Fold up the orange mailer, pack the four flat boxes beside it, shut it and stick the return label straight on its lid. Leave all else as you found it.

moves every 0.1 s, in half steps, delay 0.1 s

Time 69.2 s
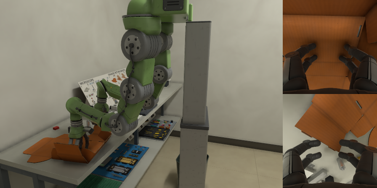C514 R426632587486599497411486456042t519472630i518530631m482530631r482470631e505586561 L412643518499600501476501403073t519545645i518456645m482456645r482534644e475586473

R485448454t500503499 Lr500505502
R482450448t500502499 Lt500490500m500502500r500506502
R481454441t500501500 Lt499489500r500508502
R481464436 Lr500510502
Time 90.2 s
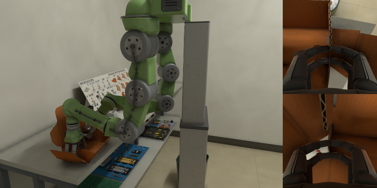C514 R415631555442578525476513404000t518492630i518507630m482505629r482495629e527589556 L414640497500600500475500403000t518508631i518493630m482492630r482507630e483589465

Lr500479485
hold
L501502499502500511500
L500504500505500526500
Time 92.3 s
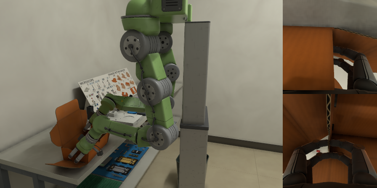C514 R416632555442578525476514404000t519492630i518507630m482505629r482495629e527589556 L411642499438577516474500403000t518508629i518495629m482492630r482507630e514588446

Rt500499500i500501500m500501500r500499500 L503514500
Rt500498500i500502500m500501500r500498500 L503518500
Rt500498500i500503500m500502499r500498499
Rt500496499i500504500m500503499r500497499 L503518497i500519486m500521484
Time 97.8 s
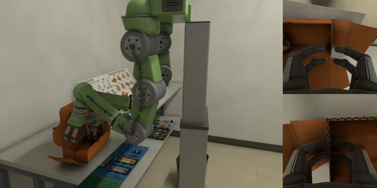C514 R427643552499600500473500404000t518492629i518507629m482507629r482493629e504586554 L414617499475596507472500404020t518518630i518482630m482483630r482517630e491588461

L484502463475496482500t501510500i500489500m500488500r500511500
L475502450472496482500t500511500i500489500m500488500r500511500
L470502438475498488500
L461502424479500498500
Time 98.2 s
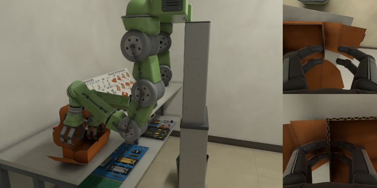C514 R427643552499600500473500404000t518492629i518507629m482507629r482493629e504586554 L410618490485598492473488404040t518528630i518473631m482472630r482527630e483585465

L455504411481502506500
L449504405485502511500i500499500
L451504404485502511500
L449502405484500512500
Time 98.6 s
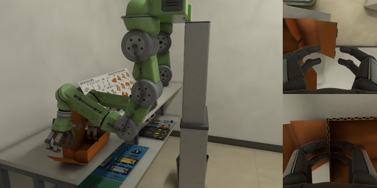C514 R427643552499600500473500404000t518492629i518507629m482507629r482493629e504586554 L400618471481596480473476407044t518530630i518470631m482470630r482529630e481586463

L451508406484500512500
L459530421488502511500
L469556441490502510500
L483584470
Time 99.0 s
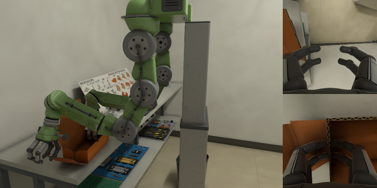C514 R427643552499600500473500404000t518492629i518507629m482507629r482493629e504586554 L391623452475593472474465410044t518530630i518470631m482470630r482529630e480587461

L494596497
L507564531
L515520560504500502500
L520490571511500500500
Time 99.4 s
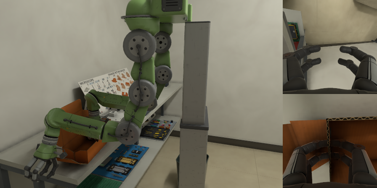C514 R427643552499600500473500404000t518492629i518507629m482507629r482493629e504586554 L391638456473592471475464410044t518530630i518470631m482470630r482529630e483589461

L520478571517500498500
L519474570521500494500
L516476567529500492500
L516480564533500491500
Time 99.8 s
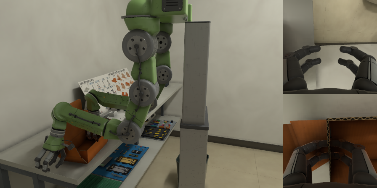C514 R427643552499600500473500404000t518492629i518507629m482507629r482493629e504586554 L395633471476596485474479406044t518530630i518470631m482470630r482529630e483588462

L515482560534500490500
L514486556537502490500
L514490553537502490500
L514492553539500489500
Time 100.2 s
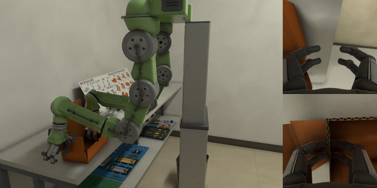C514 R427643552499600500473500404000t518492629i518507629m482507629r482493629e504586554 L398630482482598507473502404044t518530630i518470631m482470630r482529630e482588462

L514494553537500490500
L515498557534500490500
L518500563530500491500
L518502566521498496500
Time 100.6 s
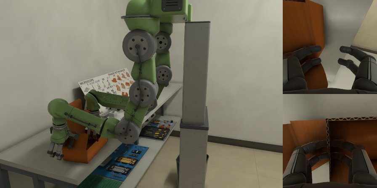C514 R427643552499600500473500404000t518492629i518507629m482507629r482493629e504586554 L401629494490594532474528408041t518530630i518473630m482470630r482529630e482588461

L518506563511498500500i500495501
L515512549497496511500i500493503
L510518529487496521500i500492504
L505520511479494528500
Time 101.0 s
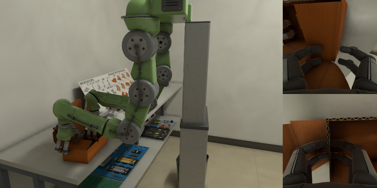C514 R427643552499600500473500404000t518492629i518507629m482507629r482493629e504586554 L405630505486592536475531409043t518530630i518471629m482470630r482529630e487589462

L504522504479494530500i500496502
L503524503482494533500i500503500m500503500r500497500
L503524500485496536500t500496499i500509497m500507498r500493498
L503524500487496536500t500494499i500513496m500510497r500489497
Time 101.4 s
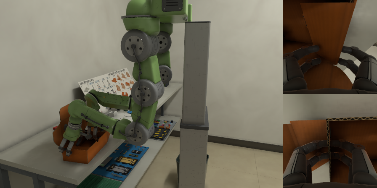C514 R427643552499600500473500404000t518492629i518507629m482507629r482493629e504586554 L405634506461590521473511404046t518531630i518469630m482472630r482529630e497590458

L504526499489498538500i500510497m500507497r500491497
L504528499496498537500t500498501i500503500m500501500r500495500
L506528497502500534500t500498501m500500501r500494499
L503524497502500523500t500493498i500506499m500506498r500487496
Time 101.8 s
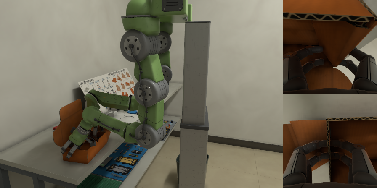C514 R427643552499600500473500404000t518492629i518507629m482507629r482493629e504586554 L404638505441579517474502404036t518528630i518476628m482478628r482527629e506589451

L500520494t500488495i500515494m500515493r500479491
L497516494i500516493
L500514497t500486495i500518493m500514494r500477491
L502514496i500516495m500508498
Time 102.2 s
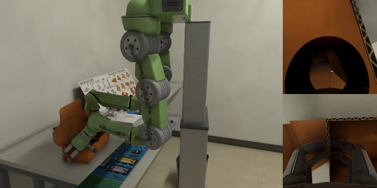C514 R427643552499600500473500404000t518492629i518507629m482507629r482492629e504586554 L404640503436574518474501404024t518521628i518481627m482490623r482520627e508589450

L500514494m500508498
L500516494m500510496
L499516493i500517493
L497516491
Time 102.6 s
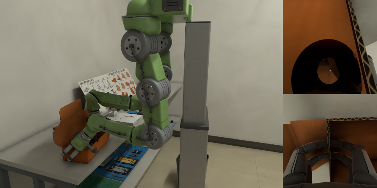C514 R427643552499600500473500404000t518492629i518507629m482507629r482493629e504586554 L404640503436574519474502404021t518519629i518482628m482489624r482518628e509589451

L497516491
L499516490m500511495
L498514489
L498514489m500512494
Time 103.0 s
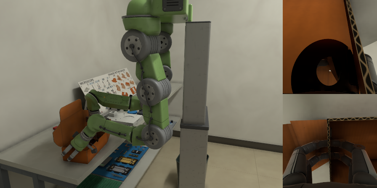C514 R427643552499600500473500404000t518492629i518507629m482507629r482493629e504586554 L404640502436574519473502404020t518517628i518482628m482488624r482517628e509589451

L498514489r500483491
Li500515494m500513494
Lt501494496m500513493
L499514490t501494497
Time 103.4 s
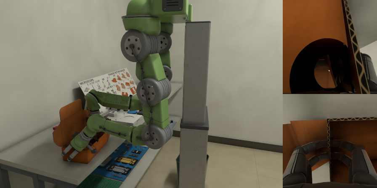C514 R427643552499600500473500404000t518492629i518507629m482507629r482493629e504586554 L403640502436574519474502404017t518516628i518483628m482488624r482516628e509589451

hold
L499512490i500512495r500485492
Li500510496
Lt499497498i500508497m500513493r500487493
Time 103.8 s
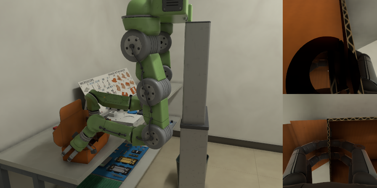C514 R427643552499600500473500404000t518492629i518507629m482507629r482493629e504586554 L403640502436574518474501404011t519514627i518487627m482489623r482514627e509589451

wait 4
Lm500513492
Li500508498
hold
Lm500514492
Lm500514491
hold
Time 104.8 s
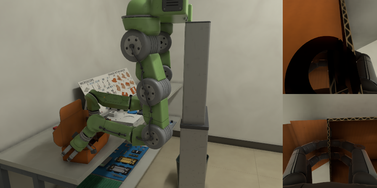C514 R427643552499600500473500404000t518492629i518507629m482507629r482493629e504586554 L403640502436574518474501404010t518514627i518488628m482489623r482514627e509589451

Li500507498
Lt501497499i500506498
Li500503499r500488494
Lm500513491
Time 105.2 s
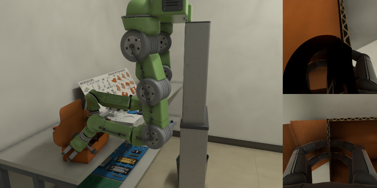C514 R427643552499600500473500404000t518492629i518507629m482507629r482493629e504586554 L403640501436574518474501404007t519513627i518490627m482490622r482513627e509589451

Lt500498499
hold
hold
Lm500514490
Lt500499500i500508493r500489495
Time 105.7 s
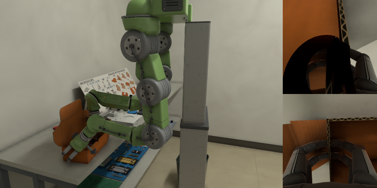C514 R427643552499600500473500404000t518492629i518507629m482507629r482493629e504586554 L403640501436574518474500404006t519513627i518491626m482490622r482513627e509589451

Lm500513490
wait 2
L503520494
L503528494t500500501i500506495m500510493r500492497
L503534494t500499500i500502499m500504498r500497499
L503538492t500499500i500500501m500500501r500498500
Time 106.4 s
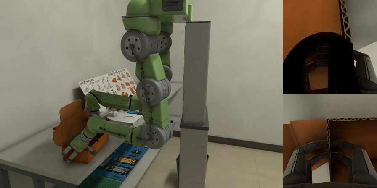C514 R427643552499600500473500404000t518492629i518507629m482507629r482493629e504586554 L403642502435574518474500404006t519514628i518492625m482491620r482514627e509589451

L503534492i500500502r500498500
L502534493
L500532494500502503500
hold
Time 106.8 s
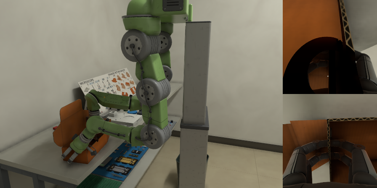C514 R427643552499600500473500404000t518492629i518507629m482507629r482493629e504586554 L403643501438577517474500404007t519514628i518491627m482490622r482514627e508589452

R503518500 Lm500501500
Lt500498499r500497499
R503516500t500509494i500485490m500484490r500516490
R503508500t500503498i500494497m500494497r500506497 Lm500501501
R503498500t500499500i500500501m500500501r500500501 Li500502499r500496499
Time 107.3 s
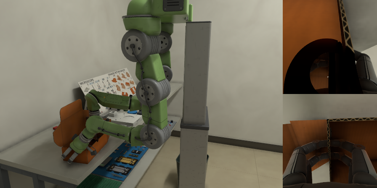C514 R427643552500600500473500404000t518492629i518507629m482507629r482493629e504586554 L403643501439577517474500404007t519514627i518491627m482490622r482513627e507589452

R503496500t500499500i500501500m500501500r500499500
R500492500m500500499r500500499 Lt500497499m500502500
R499456499501500501500t500500499m500500499r500500499
R500416497501500504500t500496500i500504500m500504500r500496500 Lm500502499r500496498
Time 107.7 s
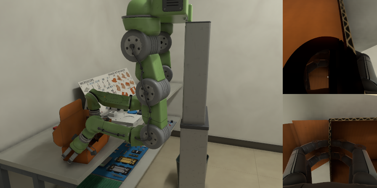C514 R428636552499600500473500404002t518490629i518508630m482509629r482491630e504586554 L403643501439577518473501404006t519513627i518491627m482490623r482513627e508589452

R504396502507500507500t500489501i500512500m500512500r500488500 Lt500498498
R507398513512500507500t500483501i500518500m500517501r500482500
R507412537521500505500t500483501i500518501m500518501r500482501
R508432564527498499500t500490501m500512501 Lt500497498m500503498
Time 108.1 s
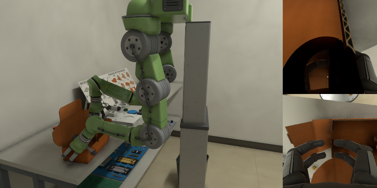C514 R430618556494599509473507404033t518474630i518524630m482524630r482476630e505582554 L403643501439577517473501404006t519513627i518491627m482490623r482513627e507589452

R504464586526498498500e505474506 Li500503498r500495498e512500492
R502490602521500499500t500499500r500498500
R502504608518500502500
R499506608517498503500 Li500503499
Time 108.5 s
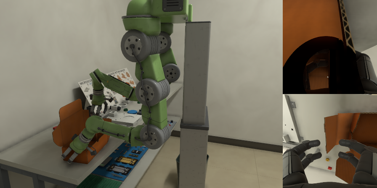C514 R431613576493597524473521406043t518470631i518529631m482530631r482470630e507579556 L403643501439577517473500404006t519513627i518491626m482490623r482513627e507589452

R499508608520498503500
R499514602520498503500
R499542578514498503500
R498572551510500502500 Lm500504497
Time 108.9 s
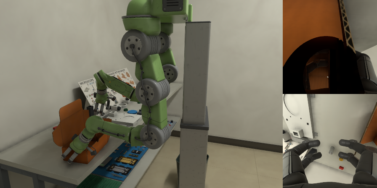C514 R432617597491594534474531408043t518470631i518529631m482530631r482470630e508582558 L403643501439577517473500404006t519513627i518491627m482490623r482513627e507589452

R498596524 Lt500496498r500494497
R496598501 Li500503498
R490564469499498501500
R481522441496498504500
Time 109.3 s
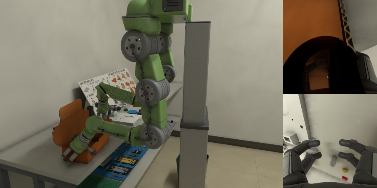C514 R431635598491593535474532409043t518470631i518529631m482530631r482470630e510586557 L403643501439577517473500404006t519513627i518491627m482490622r482513627e507589452

R478494430486500505500
R481482430476500506500
R480478434469500507500 Lm500505496
R481482439466500510500 Li500504498r500493497
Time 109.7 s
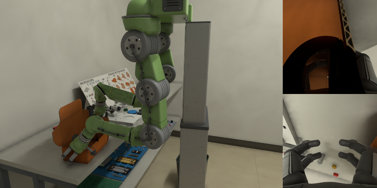C514 R427632583486597522473517405043t518470631i518529631m482530631r482470630e510585556 L403643501439577518473501404006t519513627i518491626m482490622r482513627e507589452

R479486443463500510500
R482490446463500510500
R482492448463500510500
R483494447463500510500i500501500
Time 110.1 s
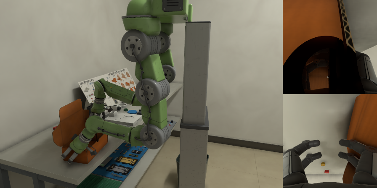C514 R423629569478597492473486405043t518470631i518529631m482530631r482470630e509585557 L403643501439577518473501404006t519513627i518491626m482490622r482513627e507589452

R482498443464500509500
R481502439467500509500
R481504436477500508500
R481506436489500505500i500503501
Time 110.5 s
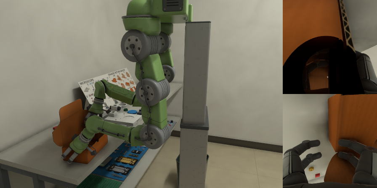C514 R419628557472593474474467409040t518470631i518526628m482530631r482470630e510586557 L403643501439577517473500404006t519513627i518491626m482490622r482513627e507589452

R485512449504502507500i500505503 Li500504498m500506495r500492497
R490518466521504511500i500506503
R495520483529506514500i500506503
R499522493533506515500 Lr500492496
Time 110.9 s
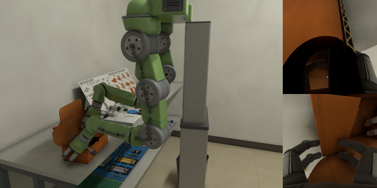C514 R417631550465593485474475407046t518468631i518531630m482530631r482470630e514587555 L403643501439577517473500404006t519513627i518491627m482490622r482513627e507589452

R500526497533506518500t500501500i500498500m500497499r500503499
R499526499532506522500t500503499i500492498m500494498r500506498 Lt499496498
R499526499530504526500t500506499i500488496m500490497r500510497 Li500505498m500507495
R501526499529502528500
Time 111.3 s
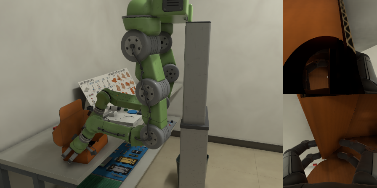C514 R417635550451587507473493404041t518470630i518527629m482525629r482472629e523588555 L403643501439577517473500404006t518513627i518491627m482490622r482513627e507589452

R503528500525502529500t500503500i500496499m500498499r500506499
R503530500517500530500t500502500m500499500r500507499 Li500505497m500507494
R501526501t500507498i500494499m500493497r500514495 Lt501495497
R501522504504500507500t500512495i500485494m500486493r500521491
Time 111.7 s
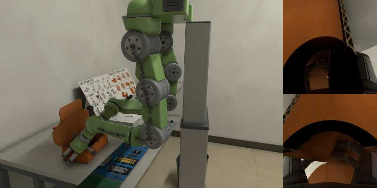C514 R417639551436575518473499404034t518473630i518523628m482520627r482474629e532588557 L403643501439577517473500404006t518513627i518491627m482490622r482513627e507589452

R500518506 Lr500491495
R500516503t500514495i500483494m500486495r500523491
R501516501i500483493m500492498
R501518504501498499500m500493499r500520492 Lm500508494
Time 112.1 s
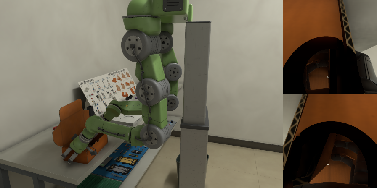C514 R418639553435574518472499404022t518480628i518518627m482510623r482480628e533588557 L403643501439577517473500404005t519513627i518491627m482490622r482513627e507589452

R501518507m500492498r500520491
R501518507
R503518509
R501518510
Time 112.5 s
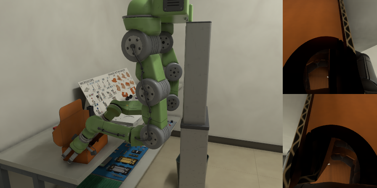C514 R418639553435574517473498404021t518482628i518518628m482510624r482481628e534588557 L403643501439577517473500404005t519513627i518491627m482490622r482513627e507589452

R502518511 Lr500490495
R502518511
R502518511i500481491m500490497 Lt500495497
R502518511i500481490 Li500505496r500490494
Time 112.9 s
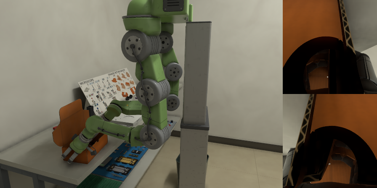C514 R418639553435574517473498404020t518482628i518519628m482511624r482482629e534588557 L403643501439577517473500404005t519512627i518491627m482490622r482512627e507589452

R501516513 Lm500509493
Rm500489496 Li500506496
Ri500481491m500490497 Lm500510493
R502516511 Lt500495496
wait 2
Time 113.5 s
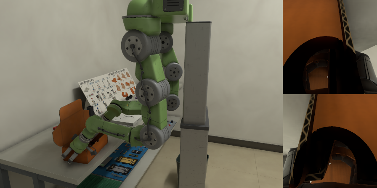C514 R418639554435574517473498404020t518483628i518519628m482512624r482483629e534588557 L403643501439577517473500404006t519513627i518491626m482490622r482512627e507589452

hold
hold
Lm500511493
Lt500496497i500507496
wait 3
Lm500511492r500490493
hold
Lm500512492
hold
hold
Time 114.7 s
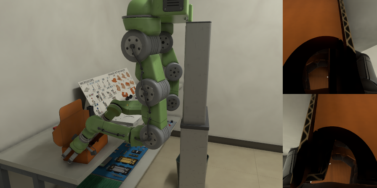C514 R418639554435574517473498404019t518483628i518519628m482512624r482483629e534588557 L403643501439577517473500404006t519513627i518491626m482490622r482512627e507589452

Li500507496
R502522511
R502532511
R502540511t500506496i500482491m500491497r500516491 Lm500512492
R502546511i500483492m500491498r500515491
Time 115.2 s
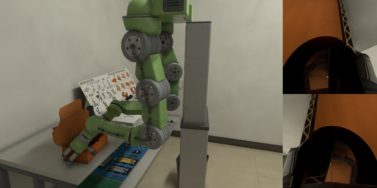C514 R418639554434573517473498404019t518483628i518519627m482512624r482483628e534588557 L403643501439577517473500404006t519513627i518491627m482490622r482513627e507589452

R504550513t500506497i500483493 Lt499495496
R505554511r500516492 Li500507495
R505554511 Lm500512491r500489492
Rt500506497i500482492m500488494
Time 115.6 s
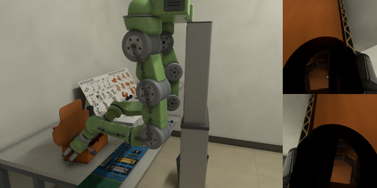C514 R418642554434574517473498404019t518483627i518519627m482513626r482483627e533588557 L403643501439577517473500404006t518513627i518491626m482490622r482513627e507589452

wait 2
R505540511
R505544511 Lt500494497
R505546511 Lr500488492
R505548511m500488495 Lt501494497m500513491
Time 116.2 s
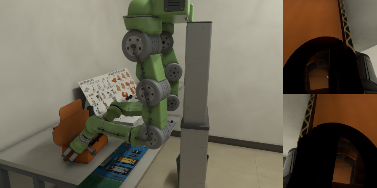C514 R418642554435574517473498404019t518483627i518519627m482513625r482483627e533588557 L403643501439577517473500404006t517513627i518491626m482490622r482513627e507589452

R505550511
Li500508495
Lt500494496
Lm500513490
R505546511
R505532509
R504516504t500505499i500486495m500491497r500512495 Lr500487492
